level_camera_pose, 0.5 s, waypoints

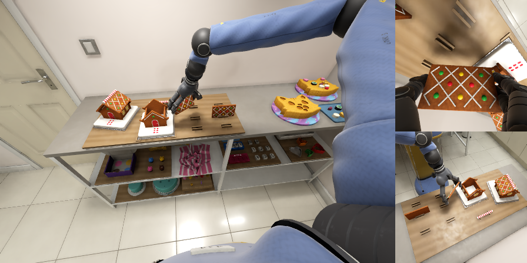R -83 477 686, -29 90 32, -72 1 -69, 134, tips 0 -80 177, 15 76 178, -15 77 179. Base. Camera 614, 0 72 70, 100 0 0
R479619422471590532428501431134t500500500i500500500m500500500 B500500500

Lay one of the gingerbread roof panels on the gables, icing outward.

R463615418485599506471501404119t500506501i500492501m500497501
